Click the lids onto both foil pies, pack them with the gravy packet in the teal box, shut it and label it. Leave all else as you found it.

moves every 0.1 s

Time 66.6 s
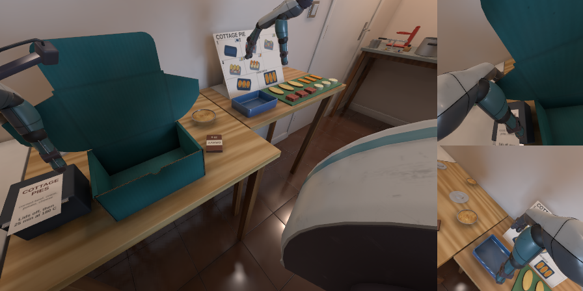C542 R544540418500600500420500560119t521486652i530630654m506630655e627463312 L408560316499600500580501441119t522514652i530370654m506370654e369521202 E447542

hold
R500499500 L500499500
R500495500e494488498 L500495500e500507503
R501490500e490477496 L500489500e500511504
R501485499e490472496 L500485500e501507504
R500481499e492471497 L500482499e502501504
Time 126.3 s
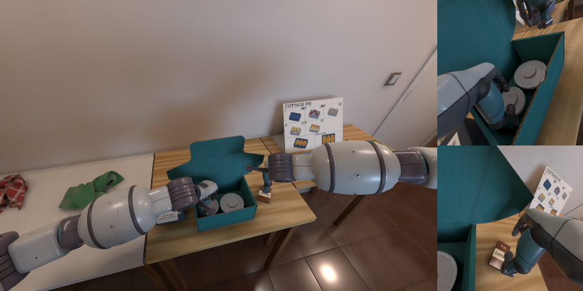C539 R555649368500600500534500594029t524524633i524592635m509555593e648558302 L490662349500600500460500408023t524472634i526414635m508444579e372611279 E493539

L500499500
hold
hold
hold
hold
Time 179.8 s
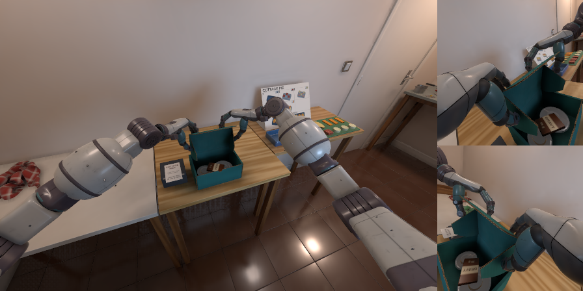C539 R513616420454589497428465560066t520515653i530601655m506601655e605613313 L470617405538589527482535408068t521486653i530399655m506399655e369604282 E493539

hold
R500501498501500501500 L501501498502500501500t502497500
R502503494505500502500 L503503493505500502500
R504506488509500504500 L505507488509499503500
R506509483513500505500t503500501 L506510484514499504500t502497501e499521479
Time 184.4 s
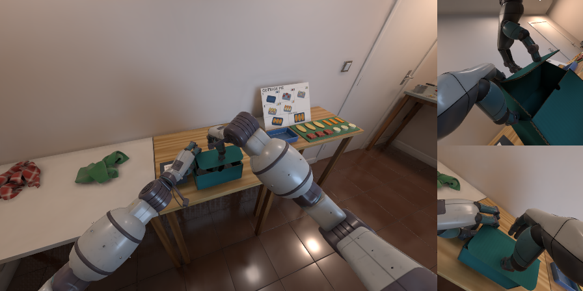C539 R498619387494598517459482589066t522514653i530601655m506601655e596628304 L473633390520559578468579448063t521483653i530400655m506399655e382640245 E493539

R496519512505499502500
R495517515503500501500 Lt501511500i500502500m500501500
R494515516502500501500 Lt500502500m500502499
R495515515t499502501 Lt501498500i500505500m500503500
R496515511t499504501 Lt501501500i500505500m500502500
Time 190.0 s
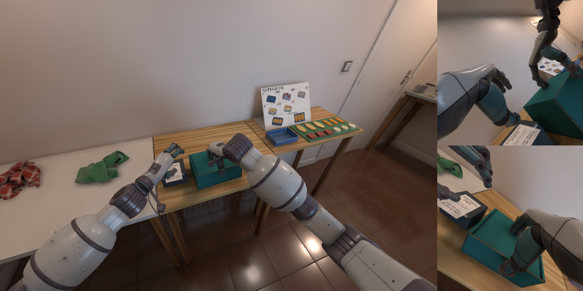C539 R498641389495599513458486590092t521502653i530614654m506613655e597634296 L454630382519560578468579448070t521487653i530398655m506397655e369632234 E493539

R502483503498498499500t500504500i500497500m500498499 L500501500t500491500i500509500m500509500
R509474510498493499500t500507500i500494500m500496499 L500502498498497499500t500489500i500511500m500511500
R517474516498488499500 L500504494496493498500t500489500i500511500m500506500
R523483521497485498500t500506500i500494500m500495500 L501507491495488498500t500492500i500505500m500505500
R527491525497482498500t500505500i500494500m500495500 L502508489494485498500t500498500i500503500m500504500
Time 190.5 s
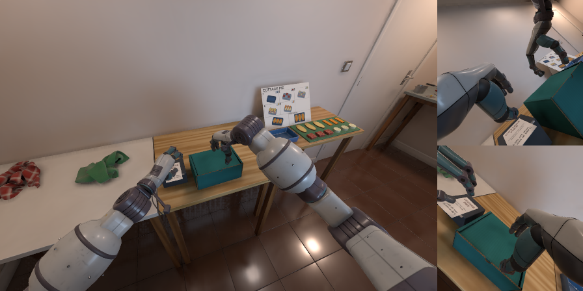C539 R505630396496600509442490581078t521509653i530607654m506608654e602625303 L454632380512564576478577440043t522473653i530411655m506409655e373636231 E493539

R528496526497481499500t500505500i500494500m500495500 L501508488493484497500t500498500
R528497526497481499500t500505500i500495500m500495500 L500507488492484497500i500504500m500501500
R527498526497481499500t500505500i500495500m500495500 L500508488492484497500t499500500i500501500m500501500
R527498526497482498500t500504500i500495500m500495500 L499508489493483498500t500499500i500501500m500501500e534521496
R526500526497482498500t500504500i500495500m500495500 L500508489493483498500i500499500e536520498
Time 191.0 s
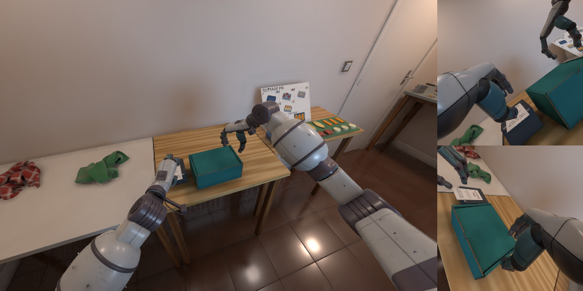C539 R520629410498600503417496556063t521516653i530599654m506600654e608613311 L453636373495573568501568427040t521473653i530413655m506412655e389648227 E493539

R526499526497481498500t500504500i500495500m500495500 L500507489492484497500e538520500
R527499525497481498500t500504500i500495500m500495500 L499508489492484497500e539519500
R525498523497483498500t500504500i500495500m500495500 L499508490493484498500e538517502
R520497519498486498500t500504500i500495500m500495500 L500506492494487498500
R514499514498490499500i500495500m500495500 L500505494495491499500
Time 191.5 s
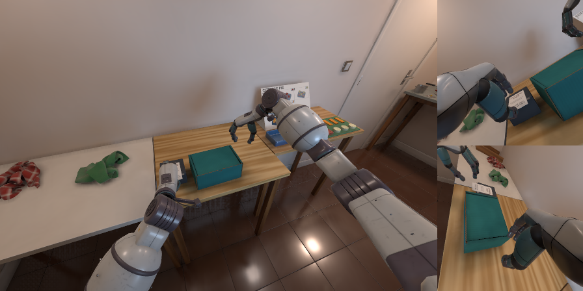C539 R532628422500600498404500528050t521522653i530591654m506593654e604602321 L452640367483581556524558422040t521472653i530412655m506412655e407656227 E493539

R507499507499495499500t500504500i500495500m500495500
Ri500496500m500495500 L500500499
Rt500504500i500496500m500495500
Rt500504500i500496500m500495500
Rt500504500i500496500m500495500
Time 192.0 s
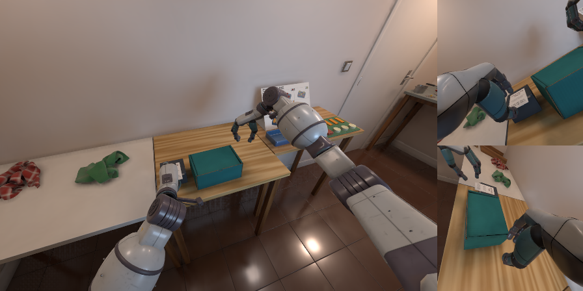C539 R533627423500600498403501525037t521527653i530584654m506585654e603600323 L452640366481582554526557422040t521472653i530412655m506412655e410657227 E493539

Rt500504500i500496500m500495500
Rt500504500i500496500m500495500
Rt500504500i500496500m500495500 L500500501
Rt500504500i500495500m500495500
Rt500504500i500495500m500495500
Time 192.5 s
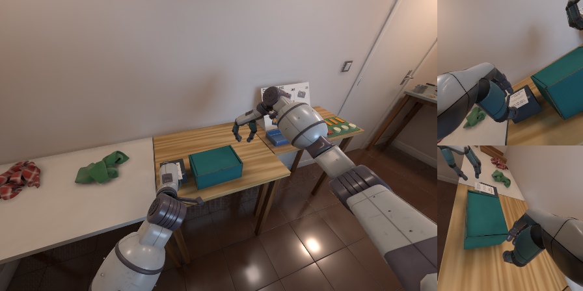C539 R533627423500600498403501526025t522532653i530578655m506577655e603600323 L452640367481582554526557422040t521472653i530412655m506412655e410657228 E493539

Rt500504500i500495500m500495500
Rt500504500i500495500m500495500
Rt500504500i500495500m500495500
Rt500504500i500495500m500495500
Rt500504500i500495500m500495500
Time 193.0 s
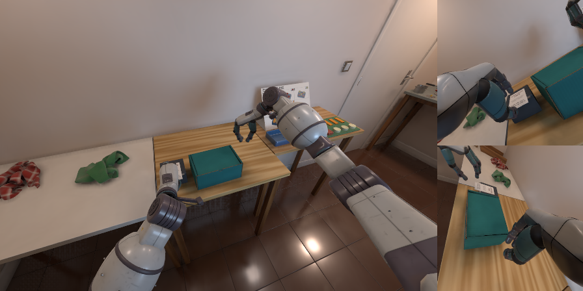C539 R533627423500600498403501526011t522538653i530570655m506570655e603600323 L452640367481582554526557422040t521472653i530412655m506412655e410657228 E493539

Rt500504500i500495500m500495500
Rt500504500i500495500m500496500
Rt500505500i500496500m500497500
Rt499505500
Rt499505500 L499505502
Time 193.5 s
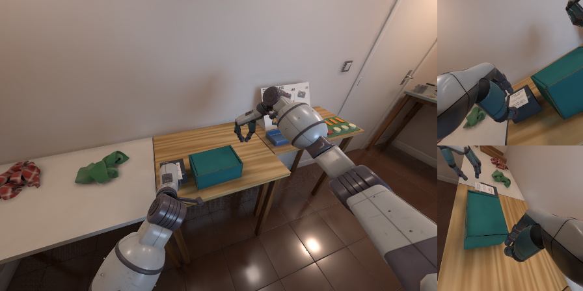C539 R533627423500600498403501526000t521545653i529565655m506564655e603600323 L452640367481582554526557422040t521472653i530412655m506412655e410657228 E493539

Rt500505500 L499511506
Rt500505500 L499516508
Rt500505500 L498517510500499500500
Rt500503499i500497499m500499499 L497517511
Rt501506498i500494498m500498499 L496515511
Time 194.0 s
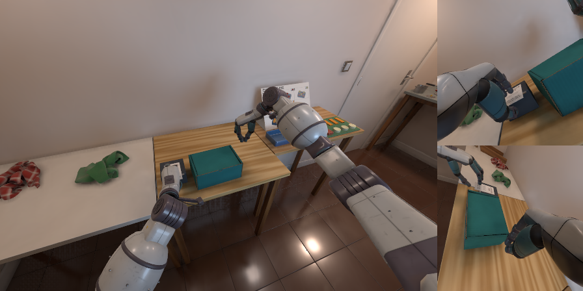C539 R533627423500600498403501526000t521549653i530565655m506564654e603600323 L451649372481582554527557422040t521472653i530412655m506412655e412658227 E493539

Rt500503499i500497499m500499500 L496511510e496498504
L496506510i500501500m500501500
L498500507t500496500i500505500m500504500
R500501500t501503499 L499498503t500495500m500505500
Rm500500499 L500496500t500495500i500506500m500505500
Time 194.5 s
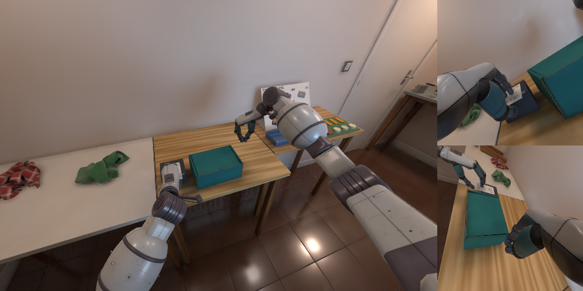C539 R533628423500600498403501526000t521550653i530565655m506563655e603600322 L449650375481582554526557422032t522468653i530417655m506416655e411657230 E493539

L500495500t500496500i500506500m500505500
Ri500497499 L500495500t500496500i500506500m500505500
L500495500t500496500i500506500m500505500
L500496499t500496500i500506500m500505500
Lt500496500i500506500m500505500
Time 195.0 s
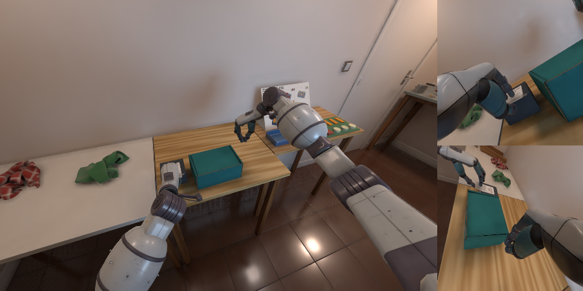C539 R533628423500600498403501526000t521550653i530565655m506563654e603600323 L449648375481582554526557422018t522463653i530426655m506424655e411657231 E493539

Lt500496500i500506500m500505500
Lt500495500i500506500m500505500
L501500500t500495500i500506500m500505500
Lt499495500i500506500m500506500
Lt499495500m500506500
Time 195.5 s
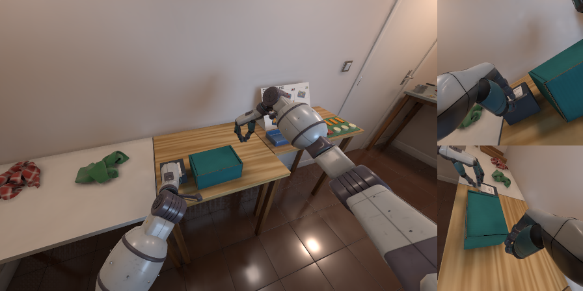C539 R533628423500600498403501526000t521550653i530565655m506563654e603600323 L450648375481582554526557422004t522457654i530433656m506432655e411657231 E493539

Lt500494500i500502499
Lt500498500i500503499m500501500
Lt500494498i500506498m500502498
Lt501491497i500509498m500504498
Lt501488496i500509497m501504498
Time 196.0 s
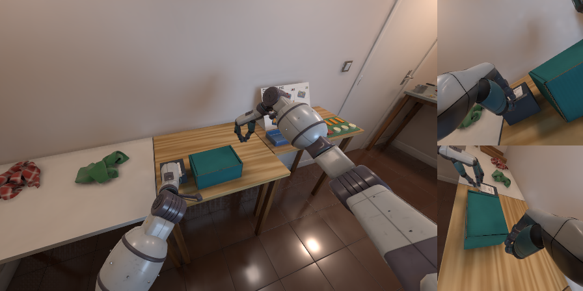C539 R533628423500600498403501526000t521550653i530565655m506563654e603600323 L450648375481582554526558423002t521456654i530435656m505433655e411657231 E493539

hold
hold
L499495501t501490497m500504498
L499489503i499509497
L499483504t500492497
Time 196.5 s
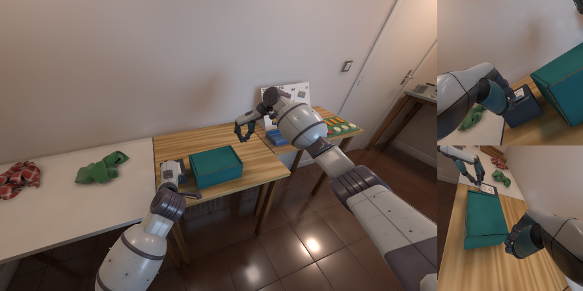C539 R533628423500600498403501526000t521550653i530565655m506563654e603600322 L449645376481582554526558423000t522453653i530436655m506435654e411657232 E493539

L499480503
L499475503e496496515
Rt500502499i500498499 L499470503e496495518
L499464503e498494522
L501461504500500500500e501495525
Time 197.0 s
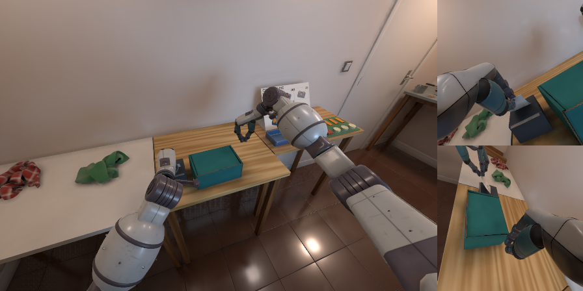C539 R533628423500600498403501526000t521549653i530565655m506563654e603600323 L449629378481582554527557423000t522453652i530438655m506435654e410655241 E493539

Ri500497499 L509460507501500500500e508495530
L519465511502500501500
L532477516503500501500
L541490520504500501500e531500526
L546499522504501502500e520496527
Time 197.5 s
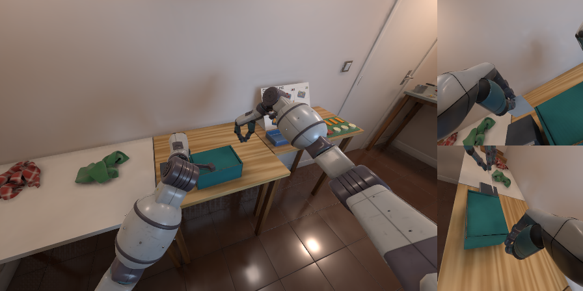C539 R533628423501600498403501526000t521549653i530564655m506563654e603600323 L463616386480579558526562425000t521453652i530438655m506435654e420654256 E493539

L548501522505501502500e509490531
L547503521505501501500e502485534
L546503521505501501500e501482536
L543503521504501501500e506482534
L540503519504501501500e516489526
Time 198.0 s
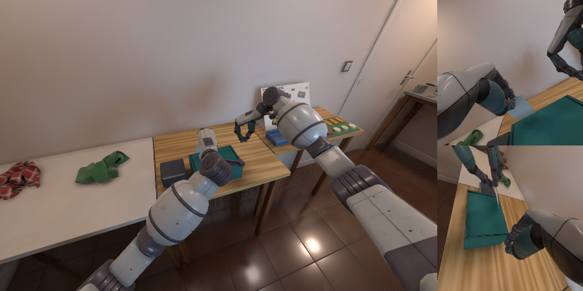C539 R533628423501600498403501526000t521549653i530564655m506563654e603600323 L488617398478573565523569431000t521453652i530438655m506435654e425646274 E493539

L531502514e519495515
L521501508502500500500e515498508
L510498504e507498504
Le501500500
L499502500500501500500
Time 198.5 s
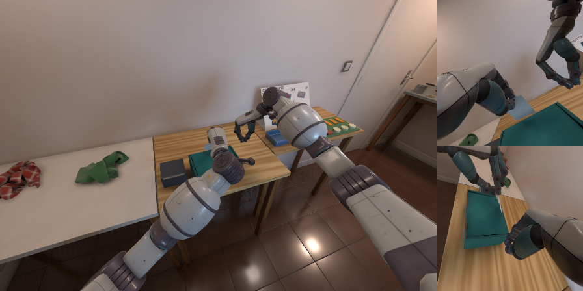C539 R533628423500600498403501526000t521549653i530564655m506563654e603600323 L496617401478571567522571433000t521453652i530438655m506435654e431644279 E493539

hold
hold
L501507499
L501514497
L501520495
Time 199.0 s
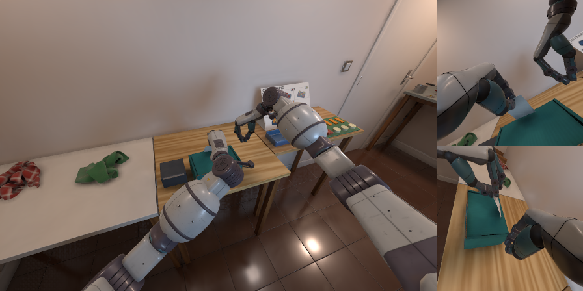C539 R533628423500600498403501526000t521549653i530564655m506563654e603600323 L496621400478571567522571433000t521453652i530438655m506435654e430645278 E493539

R498500500 L502521494
R492501498 L503522492t502493498
R484502496 L504521491e498506489
R472503493 L503519491e497505491
R462504492 L503518491e499505490
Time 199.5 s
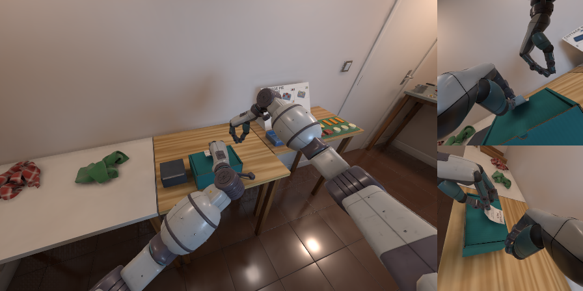C539 R524629421500600498403501526000t521549653i530564655m506563654e600601323 L497632396478571567522571433000t522453652i530438655m506435654e429649271 E493539

R455505490 L503516491e500505490
R454504489 L503514492e500504492
R455505489 L502513493
R456506489 L502511494
R463507490 L501505496
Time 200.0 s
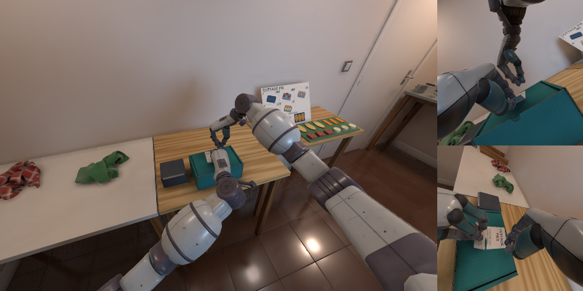C539 R501631415501600498403501526000t521549653i530564655m506563654e589606325 L499639392478570568522571433000t522454653i530437655m506435654e429651267 E493539

R472511490
R480515490
R486516492
R492514495
R497511498
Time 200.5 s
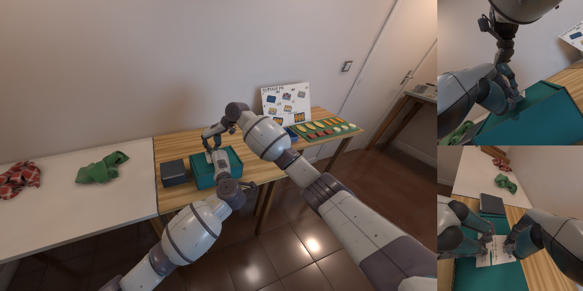C539 R492639411501600498403501526000t521549653i530564654m506563654e585610324 L499639392478570567522571433000t522454653i530437655m506435654e429651266 E493539

R500506500
hold
Rt501507498i499496499m500499500 L501501500
Rt502512496i499493497m500497499
hold
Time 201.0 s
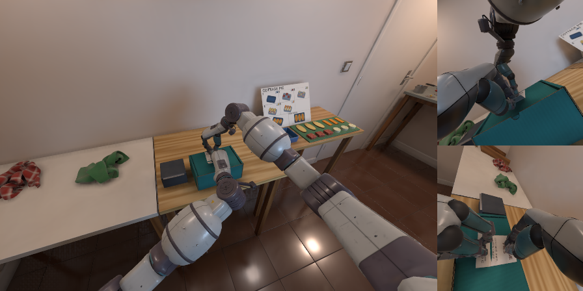C539 R492639411500600498403501526000t521550652i530563654m506562653e585611324 L499639392478570567522571433000t522454653i530437655m506435654e429651267 E493539

hold
R501505500
R502505498
R503504495
R504505493t502510497
R504504492
